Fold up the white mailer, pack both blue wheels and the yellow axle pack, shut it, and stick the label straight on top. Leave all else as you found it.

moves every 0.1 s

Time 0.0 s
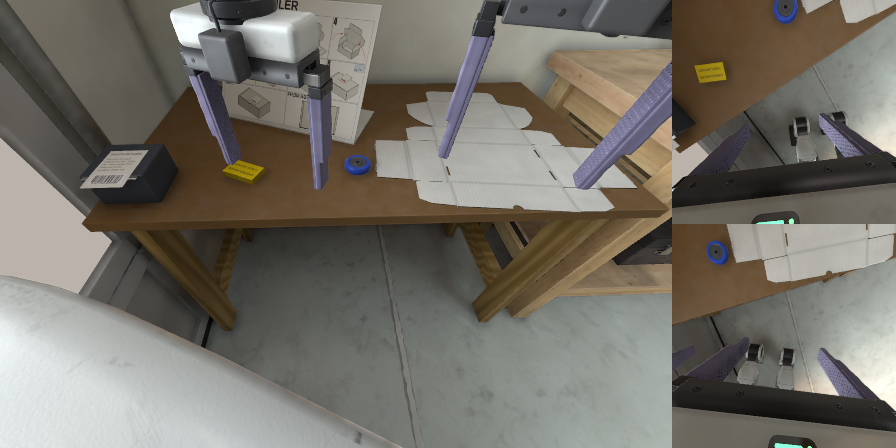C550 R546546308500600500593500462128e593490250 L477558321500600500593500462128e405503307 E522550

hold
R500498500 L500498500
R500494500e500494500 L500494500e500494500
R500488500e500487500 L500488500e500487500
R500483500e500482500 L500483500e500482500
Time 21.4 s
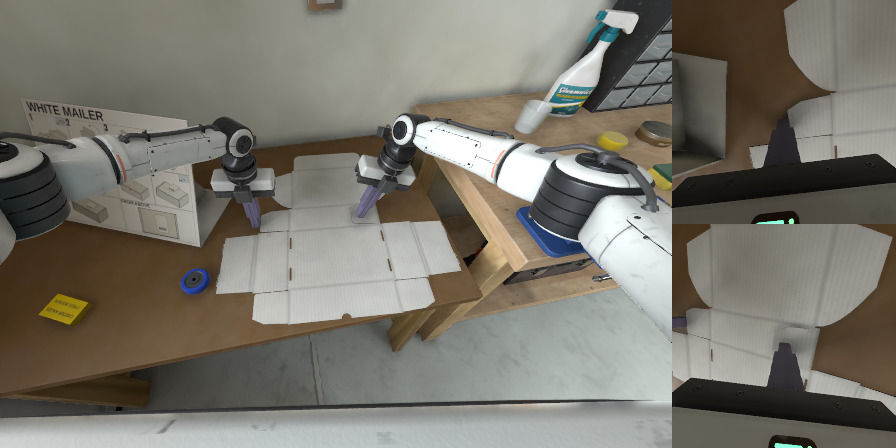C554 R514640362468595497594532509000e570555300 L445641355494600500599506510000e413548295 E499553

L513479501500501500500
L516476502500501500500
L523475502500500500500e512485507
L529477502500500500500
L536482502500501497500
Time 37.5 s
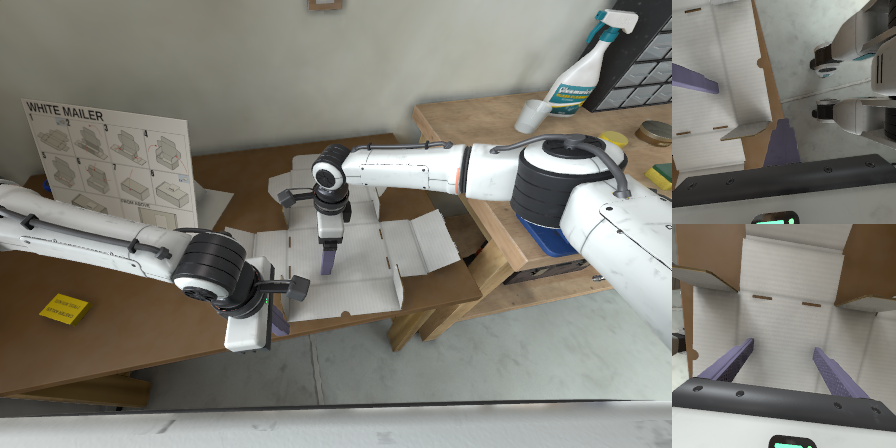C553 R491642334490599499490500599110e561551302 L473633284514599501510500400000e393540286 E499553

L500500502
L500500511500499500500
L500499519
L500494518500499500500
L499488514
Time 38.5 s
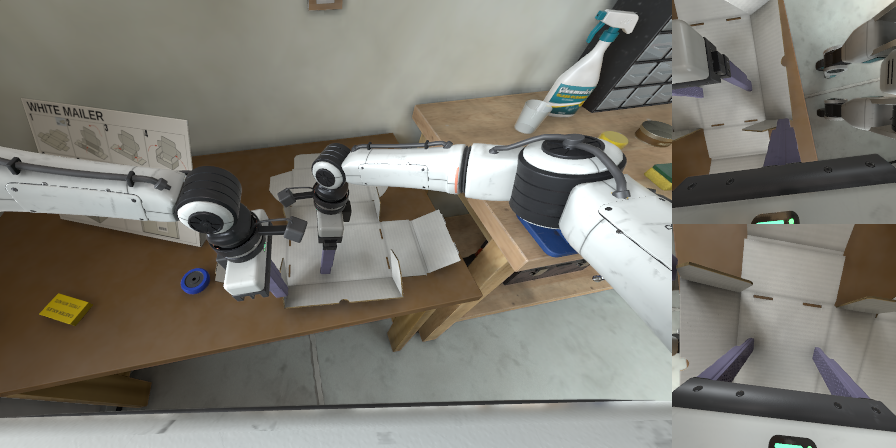C553 R490642334490599499490500600110e560551302 L472622301514599501511499401000e392534285 E499553

L496494536e503494502
L496500535e504500503
L496505532e505503504
L496509528e508503505
R501509497 L497510523
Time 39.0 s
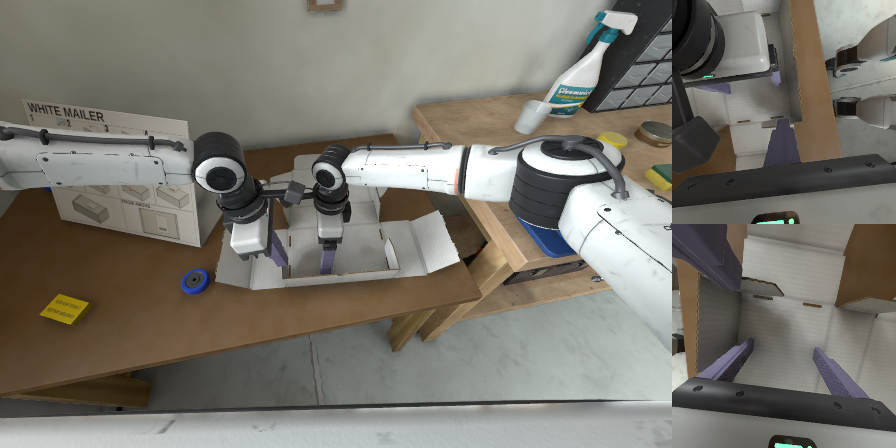C553 R490642334490599499490500600110e560551302 L470622317514599501511500401000e395533287 E499553

R501501497 L498507514
R501489496500499500460
R502470494500499500460
R502454493500499500460e514474503
R502452489500500500460e513470503 L499503500
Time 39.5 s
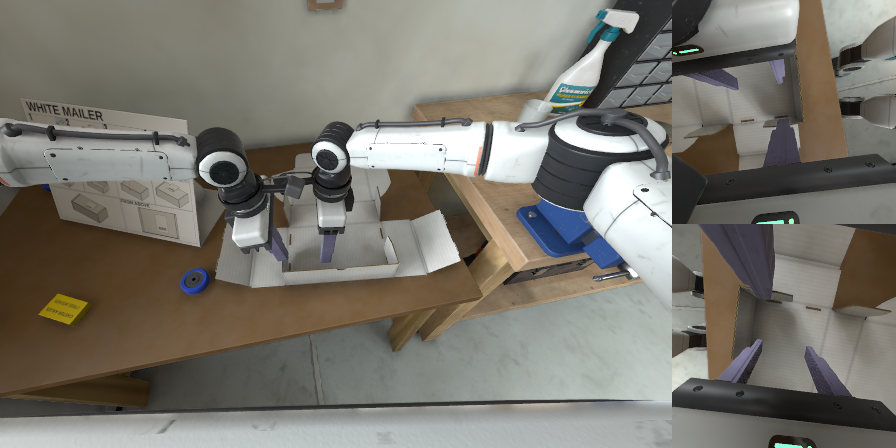C554 R491627331490599499489500599070e564545303 L470623319514599502511500401000e396533287 E499553

R503456486500500500472
R505470476
R505485467499500500482
R505498464
R505507467499500500486
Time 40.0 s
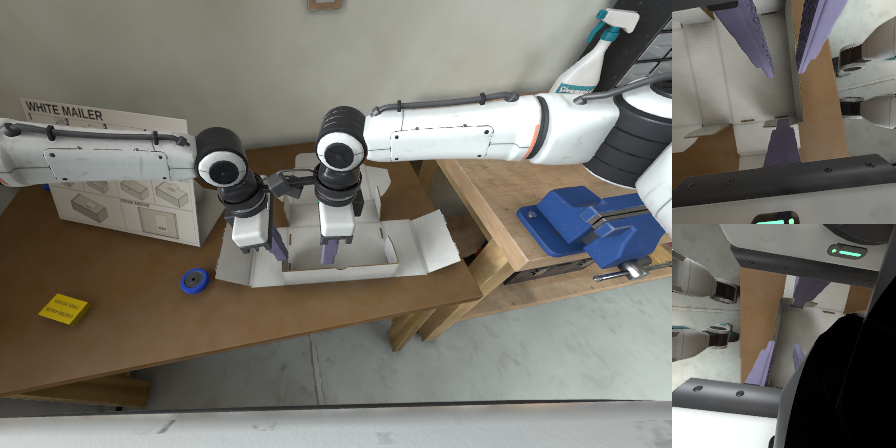C554 R494617316490599500489499599024e573536302 L470623319514599502511500401000e396533287 E499553

R503522479e503508499
R501534491499500500492e499515499
R500534498e497518499
R500526500e498514499
R500513501e498506500
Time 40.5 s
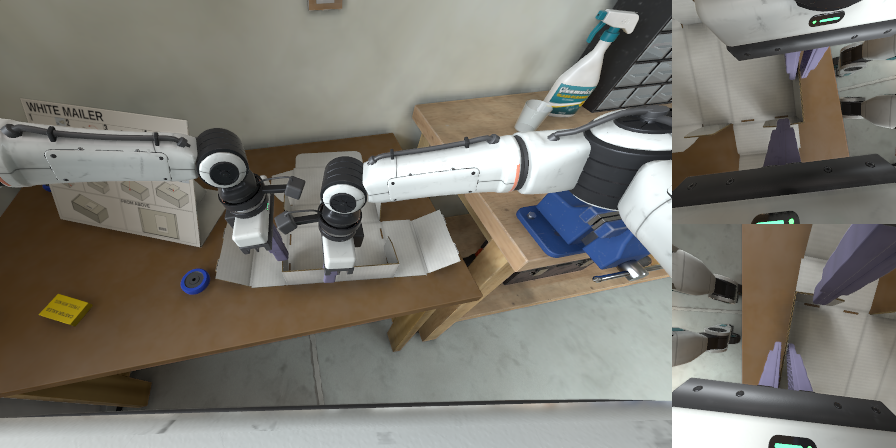C554 R494631312490599499489500599012e573543302 L470623319514599502511501401000e396533287 E499553

R500504501
hold
hold
R500500500500500500488
hold
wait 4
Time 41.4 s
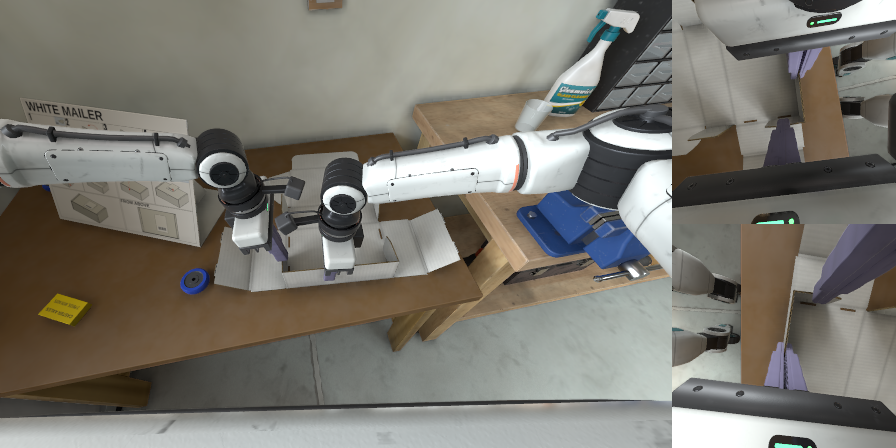C554 R494631312490599499489500599003e573543302 L470623319514599502511500401000e396533287 E499553

hold
R500503500
R500505500
R500506500
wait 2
L500494501500500500530
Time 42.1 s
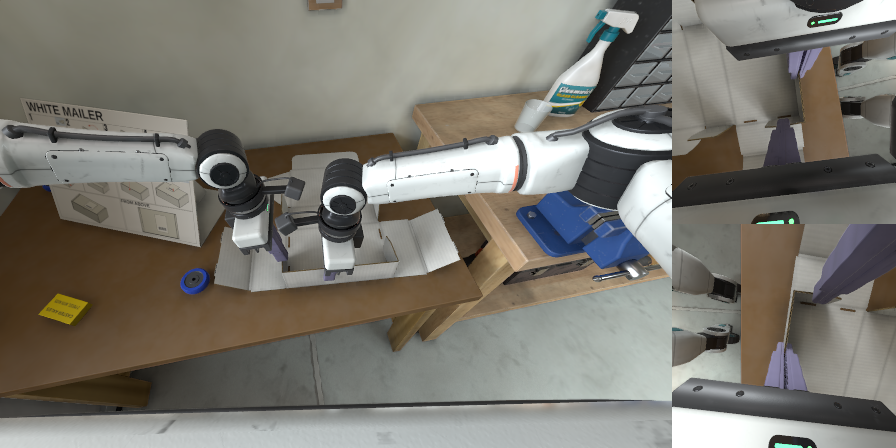C553 R494631312490599499489499599002e573543302 L470623319514599502511500401000e396533287 E499553

L499487504500500500540
L498484513500500500540
L497486522499500500540
L496492533499500500540
L495498543500500500540
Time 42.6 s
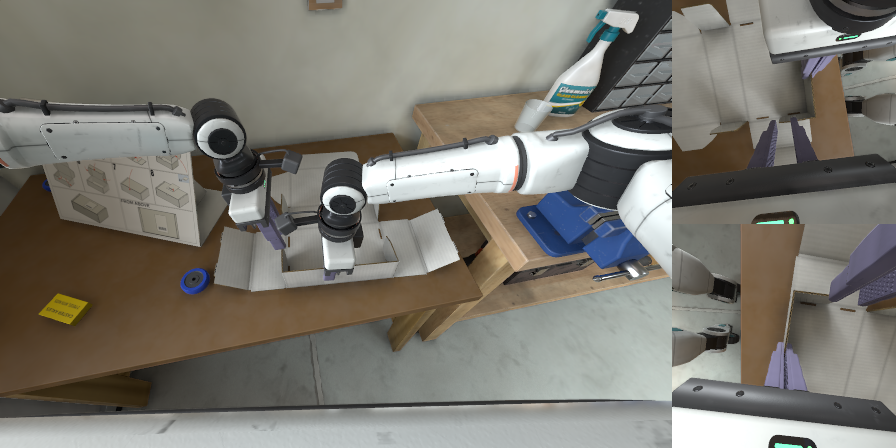C553 R494631312490599499489499599002e573543302 L468617328514599501511500401036e397531289 E499553

L494501548500500500540e519504511
L494500549501500500535e522504512
L494500548e525505513
L494502545e527507512
L496508535
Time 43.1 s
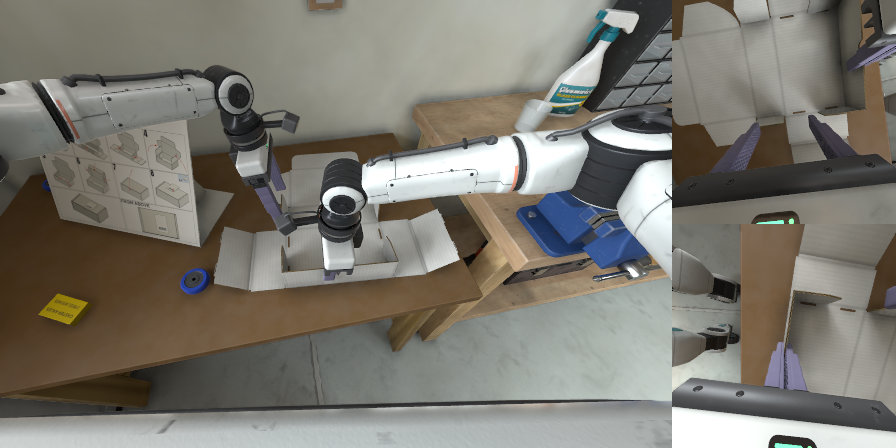C554 R494632312490599499489499599002e572543302 L465617353514599501511499401089e410535295 E499553

L497517523
L498529512501500500500
L499538504
L500534501
L500523499
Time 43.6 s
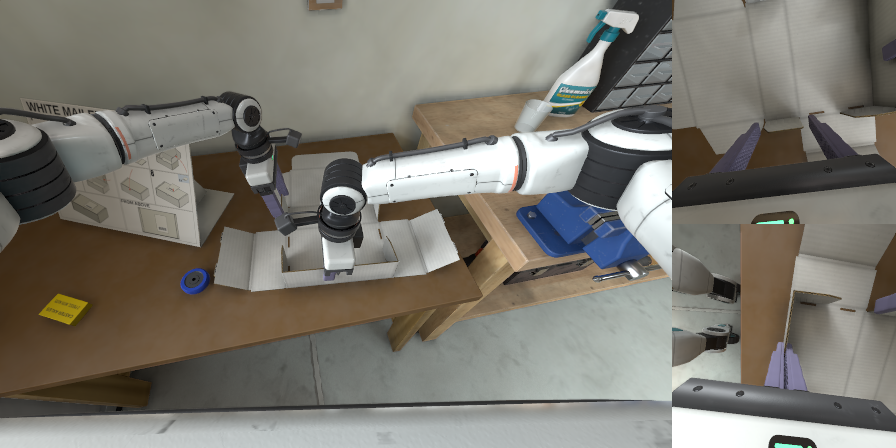C554 R494632312490599499489499599002e573543302 L465632359514599501511500401089e417544297 E499553

L501512491
L502504483e486494497
L501496483
L501491482
L501489482
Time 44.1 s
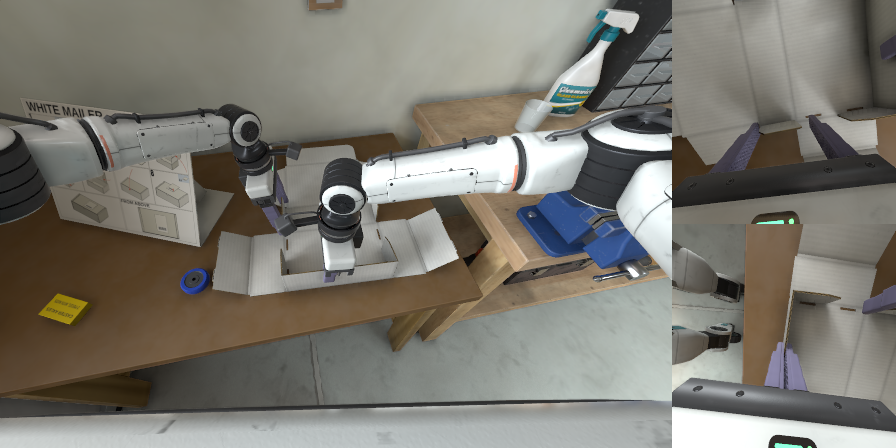C553 R494631311490599498487501599002e572544302 L465633354514599504511502401091e411542295 E499553

L502488481
L503488479
L503489477
L503492474
L503494473
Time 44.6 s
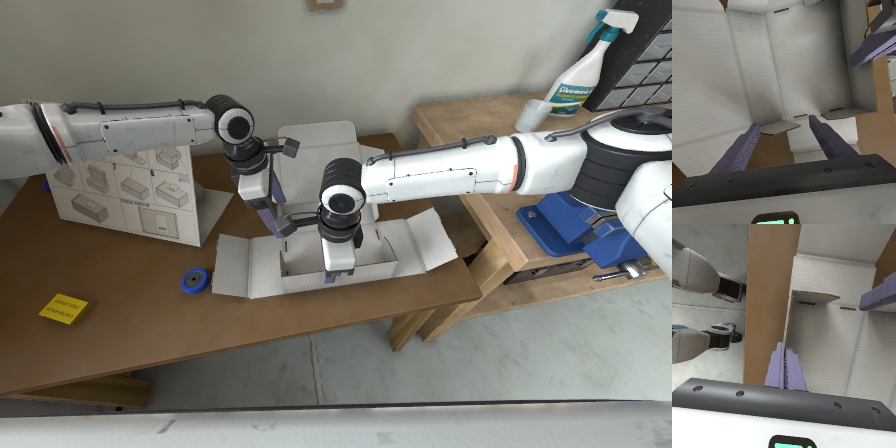C553 R494631311490599497486502599003e572544302 L466624346514599505511504401091e404536292 E499553

L502498472
L502501473e492495496
L502505473
L502508474
L501510477
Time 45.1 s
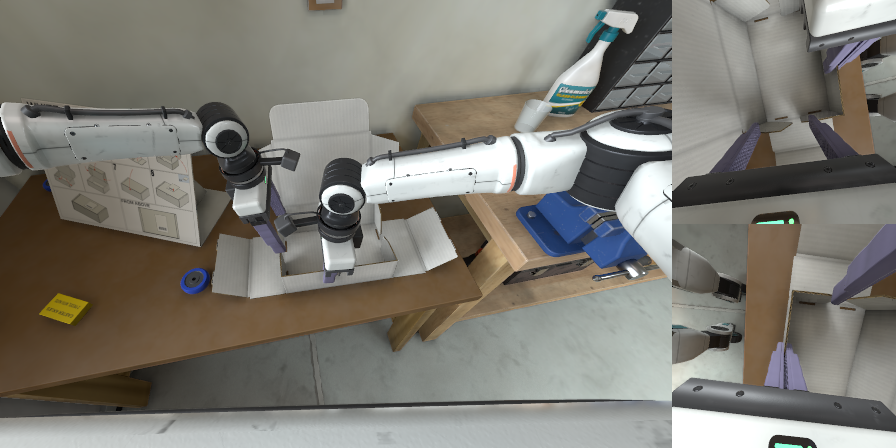C553 R494631311490599497486501599003e572544302 L467621333514599505511504401090e398533289 E499553

L501512480
L501512486
L502511492
hold
hold
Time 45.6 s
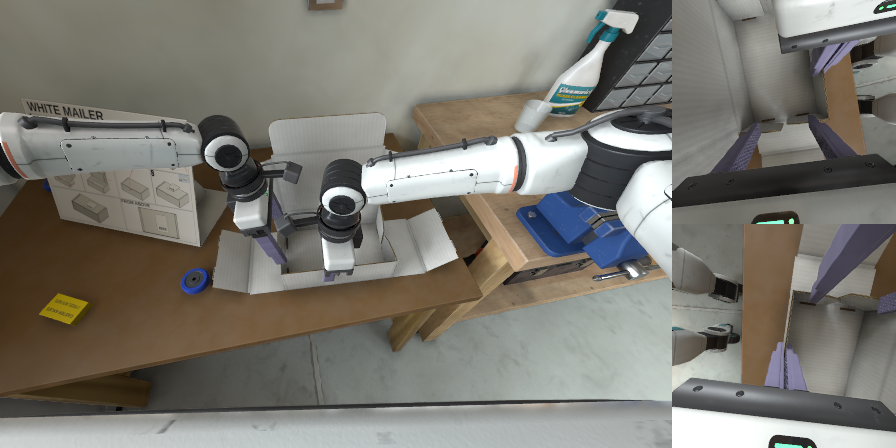C553 R494632312489599499487500599002e572544302 L468623329514599504511502401088e397534289 E499553

hold
hold
L499511495
L498512495
L497512495
R502506503500502500527 L496513494
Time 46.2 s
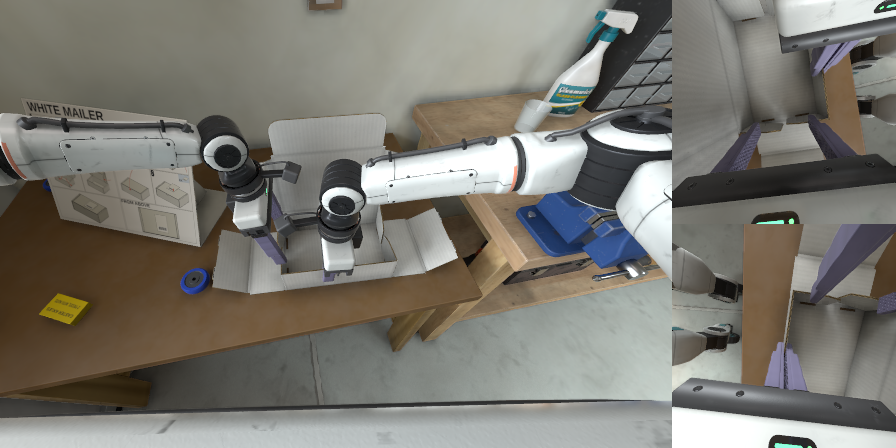C553 R494632312489599499487500599002e572544302 L468623329515599504511502401088e397534289 E499553

hold
L496514495
hold
hold
L497513496
R500499501
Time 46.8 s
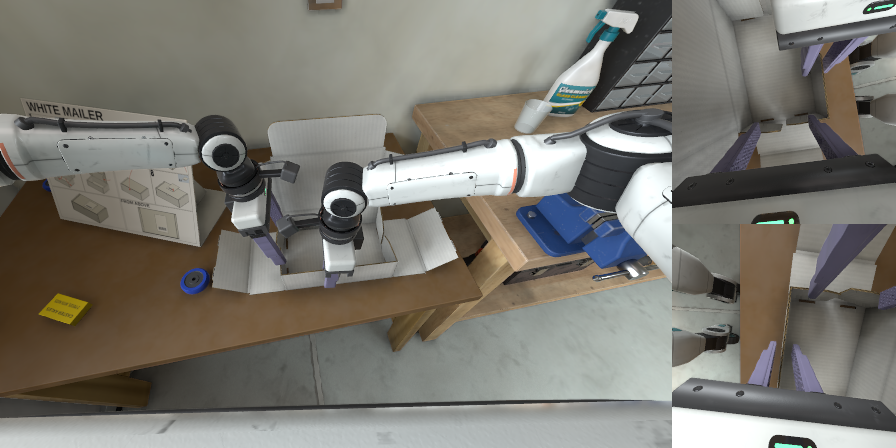C553 R494633312489599499489499599029e573544302 L468623328515599503511501401089e397535288 E499553

R500490501
R501479501
R502467501
R505460502499502499500
R513468507499508499500
